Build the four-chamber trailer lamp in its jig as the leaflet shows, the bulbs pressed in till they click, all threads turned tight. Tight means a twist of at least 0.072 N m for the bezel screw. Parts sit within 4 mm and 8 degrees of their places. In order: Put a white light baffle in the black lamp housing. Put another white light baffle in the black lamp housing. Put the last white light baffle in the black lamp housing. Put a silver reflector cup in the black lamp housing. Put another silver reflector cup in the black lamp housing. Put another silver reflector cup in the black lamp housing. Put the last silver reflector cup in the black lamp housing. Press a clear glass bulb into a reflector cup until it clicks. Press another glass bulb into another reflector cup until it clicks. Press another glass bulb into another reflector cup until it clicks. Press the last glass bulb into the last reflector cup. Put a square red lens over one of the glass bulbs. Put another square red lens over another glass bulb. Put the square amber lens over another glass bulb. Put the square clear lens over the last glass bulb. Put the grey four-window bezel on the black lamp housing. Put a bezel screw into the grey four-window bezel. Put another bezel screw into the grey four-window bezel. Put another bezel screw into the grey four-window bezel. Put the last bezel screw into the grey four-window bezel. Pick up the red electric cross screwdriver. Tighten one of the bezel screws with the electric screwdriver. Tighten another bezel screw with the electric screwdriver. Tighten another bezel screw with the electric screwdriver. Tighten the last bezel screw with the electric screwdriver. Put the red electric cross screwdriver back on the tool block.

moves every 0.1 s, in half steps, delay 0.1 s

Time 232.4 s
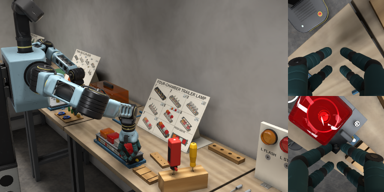C519 R482690584500600504597501476014t518485632i519516632m481509631r481488631e455603517 L407678687500600500505500600013t518514631i519485631m481486631r481515631e351596732

hold
R498488500r500499500
R498466498r500499500
R507442490500506500500t500488500i500512500m500513500r500487500
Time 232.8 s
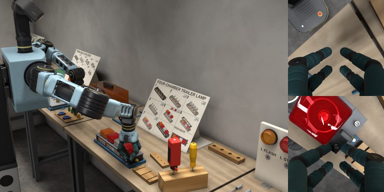C519 R482690584500600504597501476014t518485631i519515631m481514631r481487631e455602517 L407678687500600500505500600013t518514631i519485631m481486631r481515631e351596732

R521426477500516500500t500479500i500521500m500522500r500478500
R540414462498528502500
R557408447498538502500
R568404438498544502500
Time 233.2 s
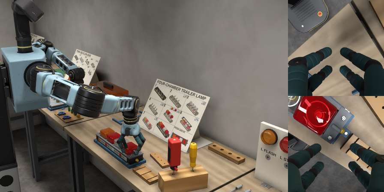C519 R486679580500600504595501468051t518466631i519533631m481533631r481468631e453600514 L407678687500600500505500600013t518514631i519485631m481486631r481515631e351596732

R572400432498548502500
R572400430498548502500
R572400430498548502500
R574402430498550502500
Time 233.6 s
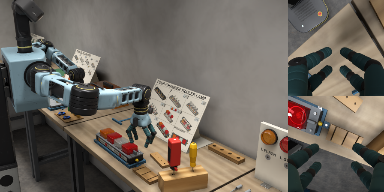C519 R496665571500600503586502448055t518464631i519536631m481536631r481465631e450596510 L407678687500600500505500600013t518514631i519485631m481486631r481515631e351596732

R576402428496550502500
R578408426496552502500
R582414422496554500500e519480519
R587424419496558500500e525480527
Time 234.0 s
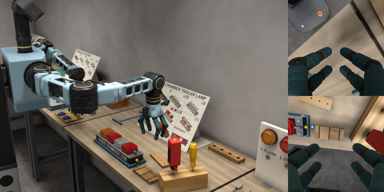C519 R508651561499600503569502428055t518464631i519536631m481536631r481465631e449594510 L407678687500600500505500600013t518514631i519485631m481486631r481515631e351596732

R589434417496560500500e530480534
R583446420496556500500e532480538
R572458432496548500500e534488540
R551472451496534498500e526492531
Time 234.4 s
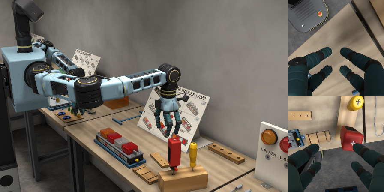C519 R524639547499600502540502409055t518464631i519536631m481536631r481465631e453591514 L407678687500600500505500600013t518514631i519485631m481486631r481515631e351596732

R530484472496520498500e519494523
hold
hold
hold
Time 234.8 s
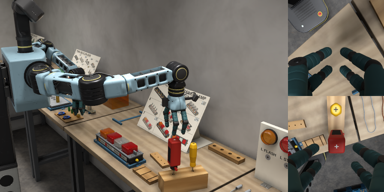C519 R529636542499600500529501404055t518464631i519536631m481536631r481465631e456590518 L407678687500600500505500600013t518514631i519485631m481486631r481515631e351596732

hold
R498524500
R496550500
R496580498500502500500
R496596498
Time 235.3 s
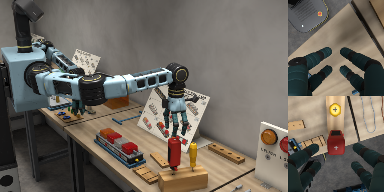C519 R529639542500600500529500404055t518464631i519536631m481536631r481465631e456590518 L407678687500600500505500600013t518514631i519485631m481486631r481515631e351596732

R496606500
R496606500
R496598500
R496582500t500505500i500495500m500495500r500505500
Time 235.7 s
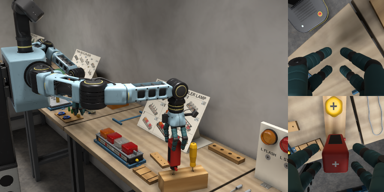C519 R529655542499600500528500404055t518464631i519536631m481536631r481465631e456594518 L407678687500600500505500600013t518514631i519485631m481486631r481515631e351596732

R496556500
R496532500t500505500i500495500m500495500r500505500
Rt500505500i500495500m500495500r500505500
Rt500505500i500495500m500495500r500504500
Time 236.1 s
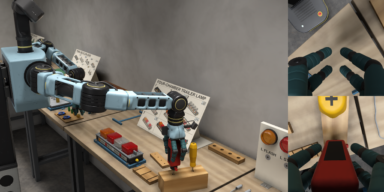C519 R529666542500600500529500404047t518469631i519532631m481532631r481469631e457597519 L407678687500600500505500600013t518514631i519485631m481486631r481515631e351596732

Rt500502500i500495500m500495500r500505500
R498498500t500499500i500495500m500495500
Rt500506499i500491498m500491498r500509498
Rt500522493i500470488m500470488r500531488
R498494502t500534484i500454473m500454473r500547473
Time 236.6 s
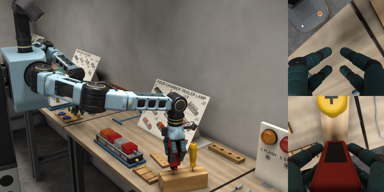C519 R529666542500600500529500404040t518471631i519527631m481527631r481472631e457597519 L407678687500600500505500600013t518514631i519485631m481486631r481515631e351596732

R498472500t500537481i500450466m500450466r500551466
R498442500t500535482
R496410500
R494388502
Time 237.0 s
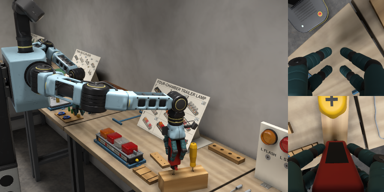C519 R529664541500600500529500404035t519475630i519526631m481526631r481475630e457597518 L408678687500600500505500600013t518514631i519485631m481486631r481515631e351596732

R494378504
R491384510
R476426533
R457472562
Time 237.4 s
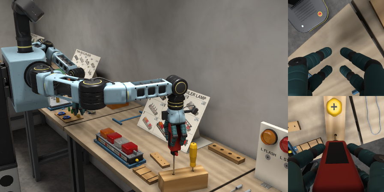C519 R529647542500600500528500404034t519475630i519526631m481526631r481475630e456593517 L407678687500600500505500600013t518514631i519485631m481486631r481515631e351596732

R435504591
R422510608e491498489 Le504500500
R413506619500500500500e496496496
R411498623e504496504
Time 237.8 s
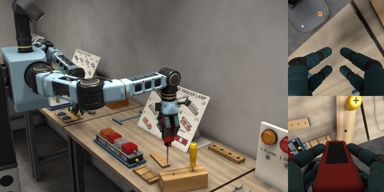C519 R522645553500600500529499404034t519475630i519526631m481526631r481475630e454593515 L407678687500600500505500600013t518514631i519485631m481486631r481515631e351596732

R409496625e511494515
R409494625
R409494625
R411492625
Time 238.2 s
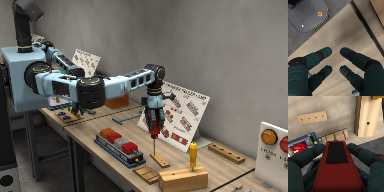C519 R508645571501600499528499404034t519475630i519526631m481526631r481475630e455592516 L407678687500600500505500600013t518514631i519485631m481486631r481515631e351595732

R411492625
R411492623
R409492623500500500500
R409494625
